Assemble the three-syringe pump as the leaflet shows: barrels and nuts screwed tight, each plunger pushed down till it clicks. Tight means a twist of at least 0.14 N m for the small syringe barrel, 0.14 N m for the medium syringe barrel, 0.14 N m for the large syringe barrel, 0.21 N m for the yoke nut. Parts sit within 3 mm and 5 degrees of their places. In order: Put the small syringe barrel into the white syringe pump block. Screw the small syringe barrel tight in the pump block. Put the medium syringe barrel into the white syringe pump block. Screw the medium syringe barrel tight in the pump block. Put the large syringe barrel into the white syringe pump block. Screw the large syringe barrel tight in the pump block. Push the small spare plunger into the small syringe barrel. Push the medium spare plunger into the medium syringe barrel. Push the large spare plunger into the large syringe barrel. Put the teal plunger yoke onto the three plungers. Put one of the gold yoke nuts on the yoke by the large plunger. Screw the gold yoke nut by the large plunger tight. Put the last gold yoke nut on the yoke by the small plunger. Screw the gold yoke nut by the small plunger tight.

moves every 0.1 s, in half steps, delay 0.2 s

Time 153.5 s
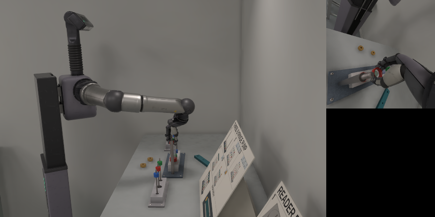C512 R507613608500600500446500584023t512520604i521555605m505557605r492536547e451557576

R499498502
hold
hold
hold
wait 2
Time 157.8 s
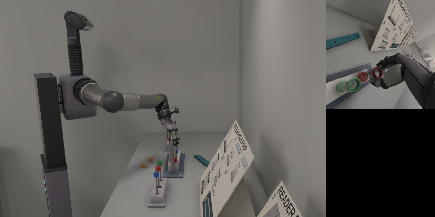C512 R507614609500600500540500408033t512517604i520562606m505562605r492534555e448558575

R499500502500414500500
R497498500501386498500
R499496502501368498500
R499496502501360498500
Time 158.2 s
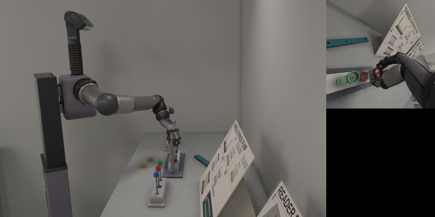C512 R507615609499600500566501425033t512516604i520562606m505562605r492534555e443560572

R499496502500360497500
R500496500500364497500e432502486
R501496498501370496500
R503494500501376496500
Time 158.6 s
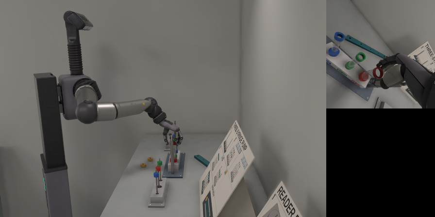C512 R507615609498600500600502494033t512516604i520562606m505562605r492534555e425565566

R503494500501376496500
R502496501500372497500
R502496504501364498500
R502496504501360498500
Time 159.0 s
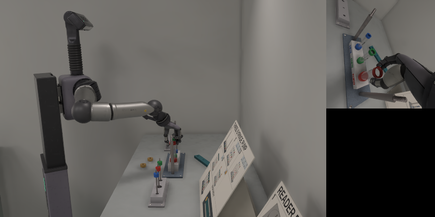C512 R507614608499600499579502561033t512516604i520562606m505562605r492534555e421564565

R502494504504356498500
R500494506504354498500
R500494506504362498500t500505500i500493500m500494500
R500496506503384500500
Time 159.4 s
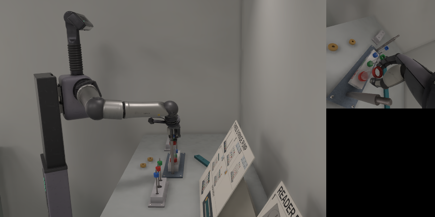C512 R507614608499600499512501599033t512516604i520562606m505562605r492534555e434563568

R500496503501424498500i500493499
R499498502500480500500t500499500i500498499m500494499
R497498500500536500500t500504499i499495499m500498499
R496500499500588500500t500509498i499493498m500497498r500500498
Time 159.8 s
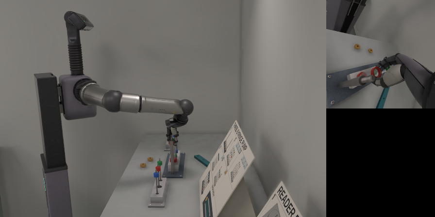C512 R507614609500600500454500589025t513519605i520558606m505557606r492534555e449557575

R498498499498620499500t501514497i499492498m500496498
R497498500500638500500m500495498r500500497
R499498502500642500500t504512497m500494498
R499498502501642498500i499492498r500500498
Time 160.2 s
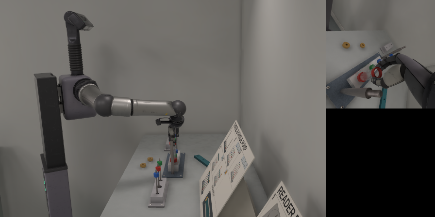C512 R507614609500600499499501600023t511521604i520557605m505556605r492534554e441560571

R499498502501640498500r500500498
R497498500503634497500
R497498503503628497500r500500498
R497498503500626497500e483514498
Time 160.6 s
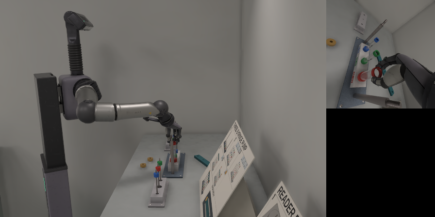C512 R507614609499600499571502571023t511521604i520557605m505556605r492534551e425565566

R497498503500630497500t504511498r500500498e512522505
R497498503500638497500
R499498504500642497500
R499498504498646496500r500501499
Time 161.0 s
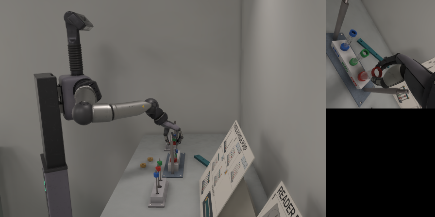C512 R507614608498600500600502506023t511521604i521557605m505557605r492534549e421566565

R499498504498646496500
R499498504497630497500t502505499i499497499m500497499
R499496504497606497500t500499500i500501500m500501500r500499501
R500496503496554499500t500498500i500502500m500502500
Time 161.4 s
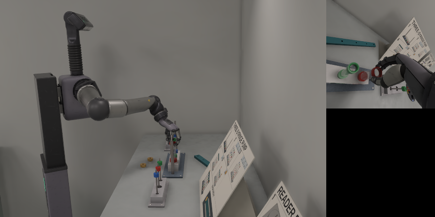C512 R507614608499600501573502431023t512521604i521557605m505556605r492535548e435563568

R500498503498500499500t500497500i500503500m500503500
R499498502500442500500t501497500i500503500m500503500
R497498500500400500500
R497496500500372500500t501499500i500502500r500500501
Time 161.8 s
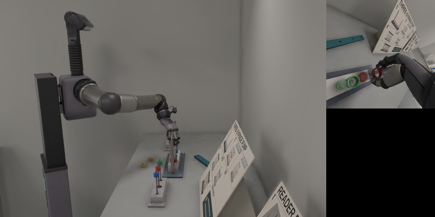C512 R507614609500600500552501415029t511518604i520560605m506560605r492534549e446559573

R499496502500360497500m500501500r500500504
R499496502500358497500r500500504
R499496502500360497500r500500504e422514486
R500496500501364496500r500500503
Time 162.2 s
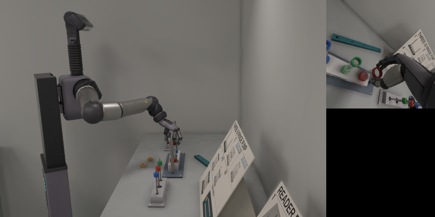C512 R507614609498600501595502469032t512517604i520562605m506562605r492534551e430566567

R501496498501368496500
R503496500501372496500
R504496501501370496500
R503496503503364497500
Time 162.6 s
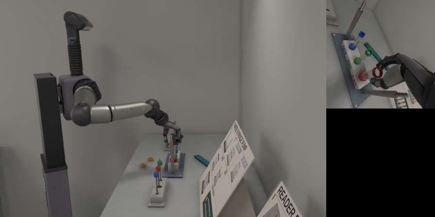C512 R506614608498600500590502544033t512517604i520562605m506562605r492534555e420568565

R502496504503360497500
R500494506503356500500
R500494506503354500500
R499494504503362500500t500504500i499494500m500495500
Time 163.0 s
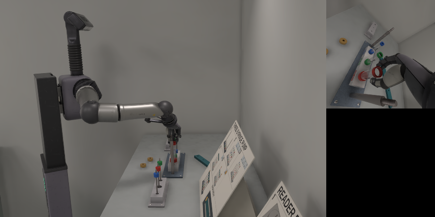C512 R507614608499600499534501594033t512517604i520562605m506562605r492534555e429566567

R500496503503382497500
R500496503501418498500t500504500i500494500m500495500
R499498502500474500500t500504501i500499500m499500500
R497498500500530500500t500503499i500497499m500498499
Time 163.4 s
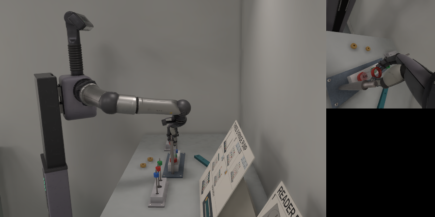C512 R507614609500600500461500592026t512519604i520558606m506559606r492534555e446558573

R497500500500582500500t501508498i499495498m500496498r500501498
R497498500500616500500i499494499r500500497
R499498502500636500500t502509498i499495499m500495499
R499498502500642500500t502509498i499494499r500500498
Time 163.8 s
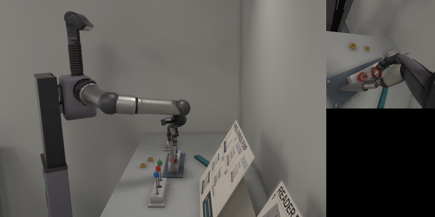C512 R507614608500600499478500598024t512521604i520557605m505558605r492534554e446559573

R499498502501642498500t502511497i499493498m500494498r500500498
R499498502500640497500r500500498
R499498502500636497500r500500498
R499498502500632497500r500500498e456506493
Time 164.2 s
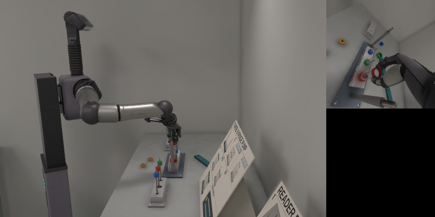C512 R507614608499600499554502584023t512521604i520557605m506558605r492534551e429567567

R499498502501630496500r500500498e483516501
R499498502501634496500
R500498503500638497500
R502498501500642497500t503510498r500501499
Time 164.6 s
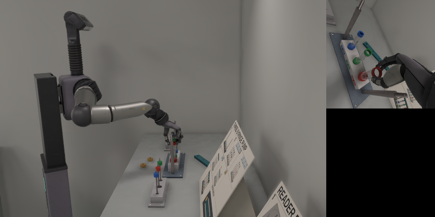C512 R507614609498600499597502525023t512522604i520557605m506558605r492534549e420568565

R502498501500644497500
R500498500497646497500t503509498
R500496500497630497500t501504499i499497499m500498499
R499496502494608498500t499500500i500501500m500501500r500499501
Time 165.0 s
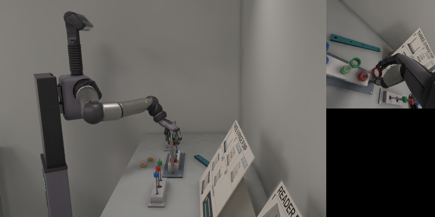C512 R507614609499600502585502448023t512521604i520557605m506558605r492535548e430566567

R499496502496572499500t499499500i500502500m500502500
Rt500498500i500503500m500503500
hold
hold
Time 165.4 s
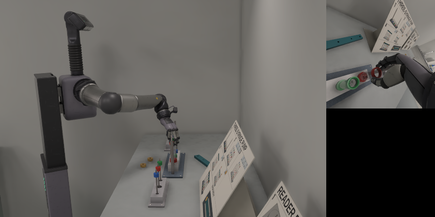C512 R507614609500600500543500410027t511519604i520559605m506559605r492534548e446559573

Ri500502500
Rt501499500r500500503
R500498503500494500500r500500505
R500498503500472500500
R499500502500444500500r500500504
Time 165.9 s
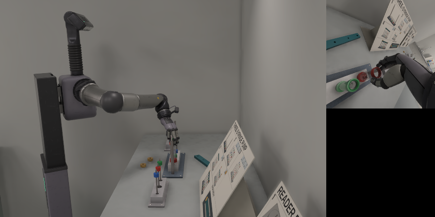C512 R507614609500600500540500408030t512518604i520561605m506561605r492534549e448558574

R499500502500408500500m500501500
R497498500500382500500
R499498502501366498500
R497498500500360497500
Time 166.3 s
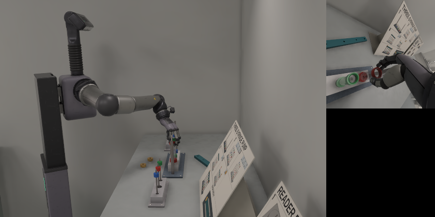C512 R507614609499600500562501422031t512518604i520562605m506561605r492534554e442561571

R499498502500358497500
R500496500500360497500
R503496500500364497500e471492494
R503496500501368496500
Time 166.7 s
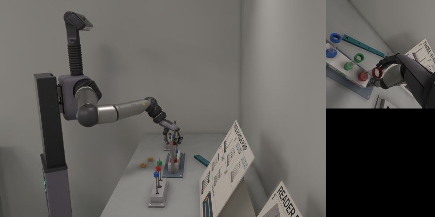C512 R507614609498600500599502488032t512517604i520562605m506562605r492534555e423569566

R503496500501368496500
R503496503503364497500
R502496504503360497500
R502496507504356498500
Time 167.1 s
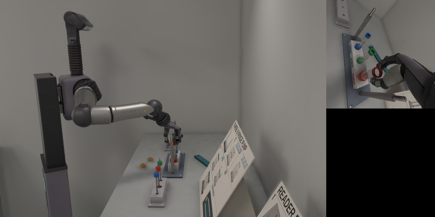C512 R507614608498600499580502560032t512517604i520562605m506562605r492534555e421568566

R500496506504356498500
R500496506503356500500t500501500i500498500m500498500
R499496504501374498500t500504500i500496500m500496500
R499496504501400498500i500496500
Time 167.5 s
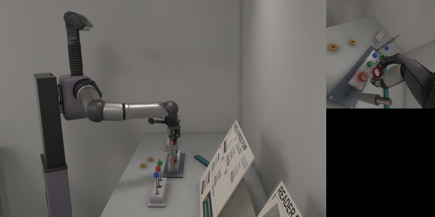C512 R507614608499600499512501599032t512517604i520562605m506562605r492534555e436564569

R499496502501452498500i500496500m500496500
R499498502500506500500t500498500i500496500m500496500
R499498502500564500500i499500500m500496500
R497500500500606500500t500504500i499499500m500499500
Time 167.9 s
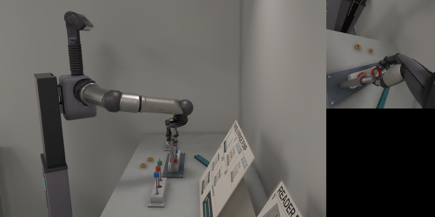C512 R507614609500600500454500589026t513519604i520558605m506558605r492534555e450557576

R497500500500630500500t501510499i499496499m499498499r500500498
R499498502500640500500t501514497i499494498m499495497
R500498503501642498500m499493497r500500497
R502496501501640498500t502512497i499493498m500492497
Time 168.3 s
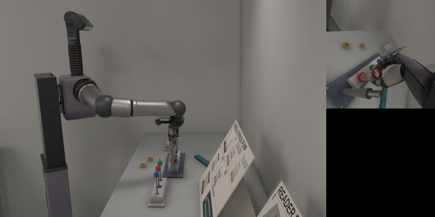C512 R507614609499600499499501600025t512520604i520557605m506558605r492534555e439563570

R502496501501638498500m500492498r500500498
R500496503501634498500r500500498e448508492
R499498502501634498500r500500498
R499498502500634497500
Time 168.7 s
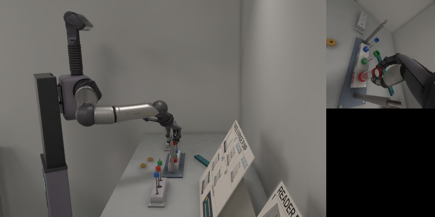C512 R507614609499600499571502570023t512521604i520557605m505558605r492534552e423568566

R500498500500638497500r500500498
R500498500500642497500
R500498500500644497500
R500498500498646499500i499493499r500501499
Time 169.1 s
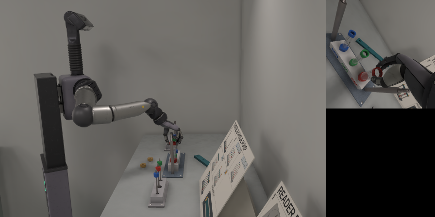C512 R507614609498600500600502502023t512522604i520557605m505558605r492534549e422568566

R500496500496636499500t501506499i500496500m500495499
R499496502494616500500t500501500i500499500m500499500r500500501
R497496500494574500500t500499500i500502500m500501500r500499501
R497498500497516500500t500498500i500503500m500503500
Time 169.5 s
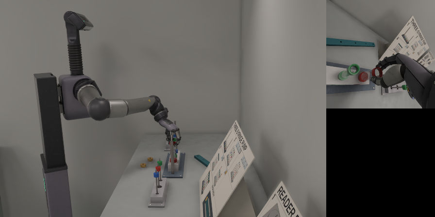C512 R507614609500600502571501429023t512521604i520557605m505558605r492535548e438562570

R497498500499458502500t501498500i500503500
R497498500502410501500
R497498500500380500500m500501500r500500501
R497498500498364499500t500499500i500501500r500500504
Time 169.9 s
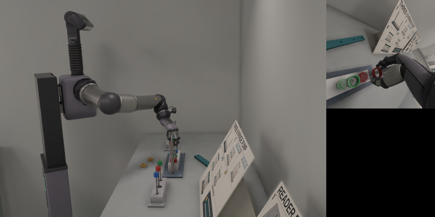C512 R507614609500600500554500416028t512519604i520559605m505561606r492534549e444560572

R499498502500358497500r500500504
R499498502500358497500t500499500i500501500r500500504
R500498500500362497500r500500503
R503496500501366496500
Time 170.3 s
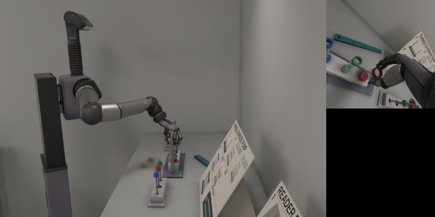C512 R507614609498600501596502472031t512518604i520561605m505562606r492533552e426568566

R503496500501368496500
R504496501501366496500
R503496503503364497500
R502496504503360497500
